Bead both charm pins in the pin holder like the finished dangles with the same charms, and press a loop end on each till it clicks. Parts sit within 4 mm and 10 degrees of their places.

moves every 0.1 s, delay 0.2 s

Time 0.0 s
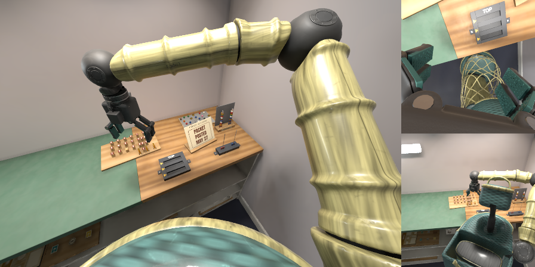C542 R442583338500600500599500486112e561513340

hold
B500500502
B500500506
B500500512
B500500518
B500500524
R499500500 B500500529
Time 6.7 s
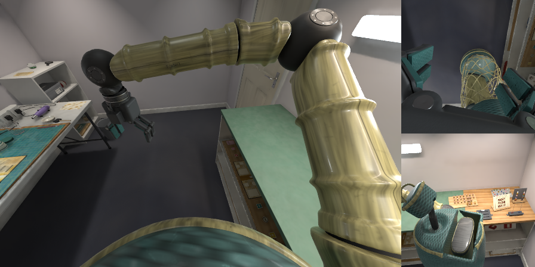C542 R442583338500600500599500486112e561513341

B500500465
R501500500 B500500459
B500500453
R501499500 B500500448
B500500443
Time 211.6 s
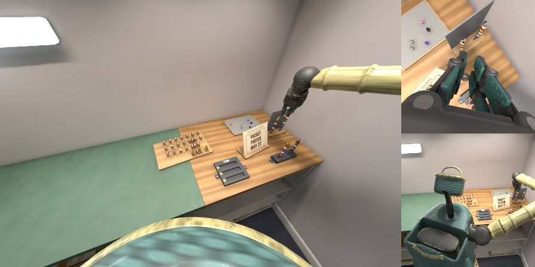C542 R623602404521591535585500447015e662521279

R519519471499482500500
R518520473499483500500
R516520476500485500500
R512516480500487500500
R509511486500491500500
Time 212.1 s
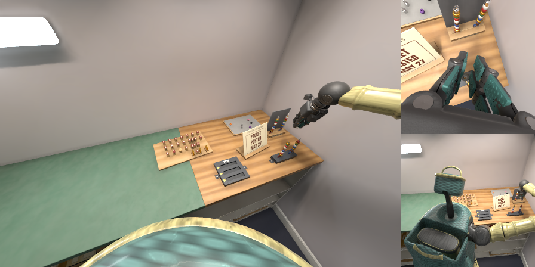C542 R634610388509591540598500478015e676535257

R505506492499495500500
R501502497499498500500
hold
R499500500
hold
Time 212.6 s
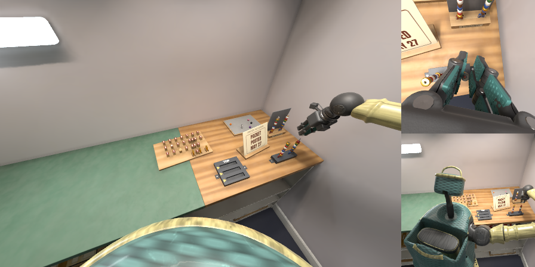C542 R638616382503591541600500493015e680543248

R499503499
R498507496
R498510495
R499509497
R500507500
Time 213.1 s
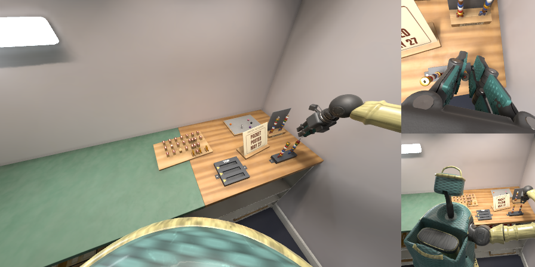C542 R638618381503591540600500493015e681543248

R499505500
R499506500
R499509500
R500509500
hold
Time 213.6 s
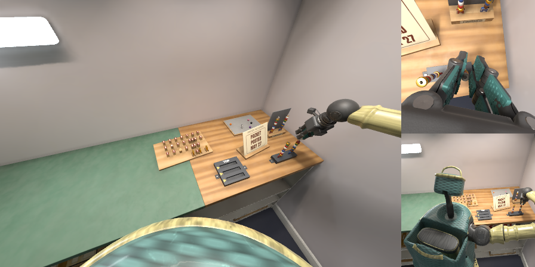C542 R638622381503591540600500493015e681545248

hold
hold
hold
R499500500500500500507
hold
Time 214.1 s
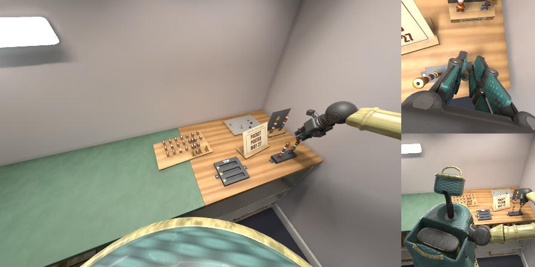C542 R638624380503591540600500493015e681545249

hold
R499499500
R498493501
R498482502
R493472507499500500500
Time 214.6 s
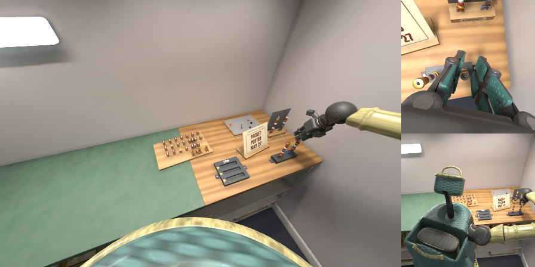C542 R638624380503591540600500493022e681545249

R484467517497501500500
R476466527495502500500e482470537
R471469534494503501500
R467476538494503501500
R465484541494503501500
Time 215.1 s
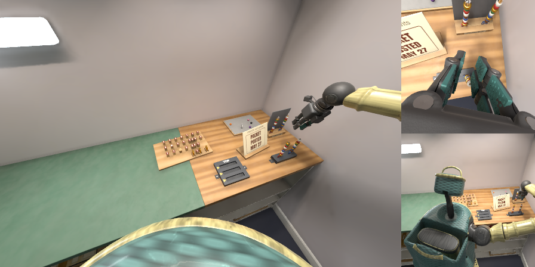C542 R633610387503593537600500491022e676536257

R464493543494502501500
R464499543495502501500
R463502543495502500500
R464502542495503500500
R463502543495503501500
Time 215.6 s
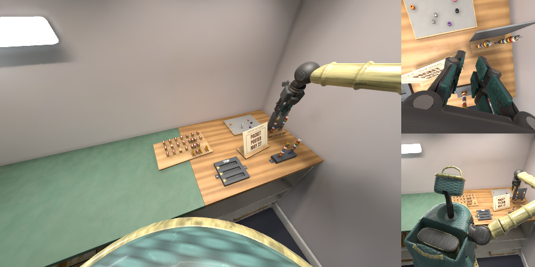C542 R615603409502597526599501486022e659523286

R464503543495502501500
R464504543495502501500
R465506542495503501500
R466513540495503501500
R471525534495502500500
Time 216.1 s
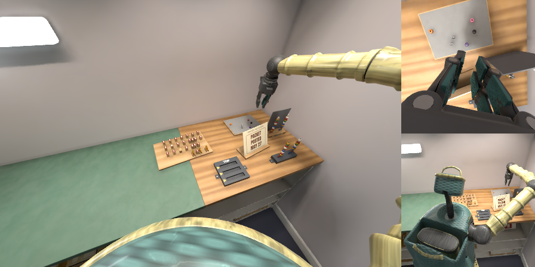C542 R593605435501599513598501481022e637524315

R480538524496502500500
R490548514497502500500
R497554506498502501500e490527515
R500555501498501501500
R500550500498501500500
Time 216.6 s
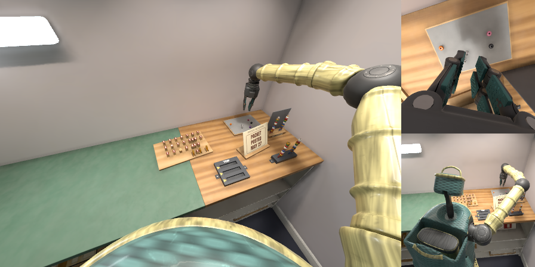C542 R582624449500600504597500477022e618537334

R501542500
R500532499499501500500
R500522499
R500512500
R500504500
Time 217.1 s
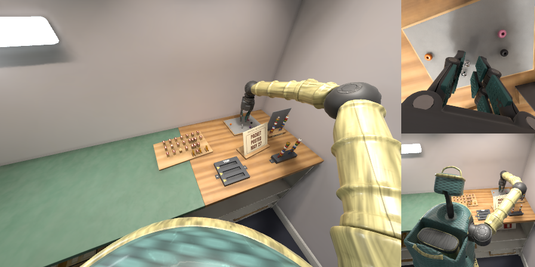C542 R582647449500600500597500475022e615550340

hold
hold
hold
R500509500
R500518499
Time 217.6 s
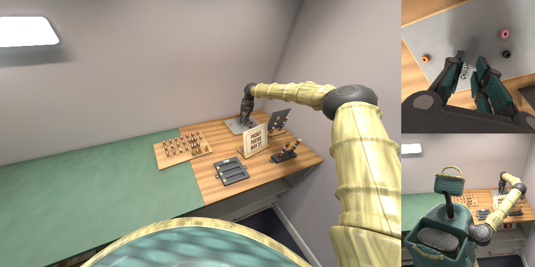C542 R582649449500600500597500475022e615552340

R500520499
R500514500
R499506500
hold
hold
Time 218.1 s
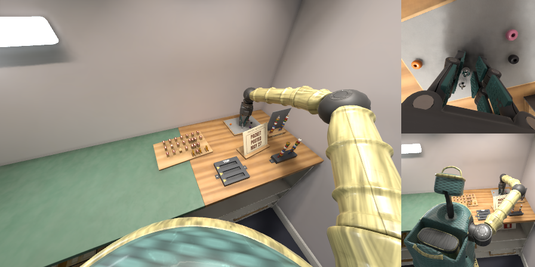C542 R582656449500600500597500475022e614556341

hold
R500500500500500500489
hold
hold
hold
hold
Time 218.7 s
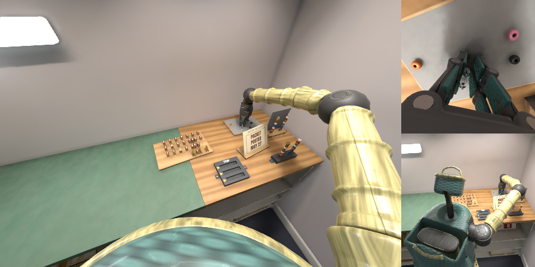C542 R582656449500600500597500475014e614557341

R500498500
R500497502
R501497504
R501499505
R501501505
R501502503
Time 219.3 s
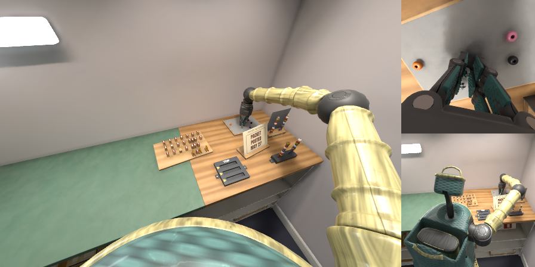C542 R582656450500600500597500475013e614557341

R500501501
hold
hold
hold
R500500500500500500508
hold
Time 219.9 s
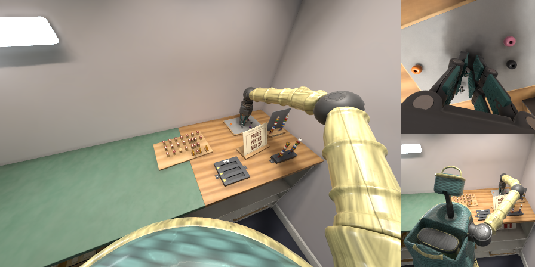C542 R583656452500600500597500475013e613558342

hold
hold
R499499498
R499499495
R499499494
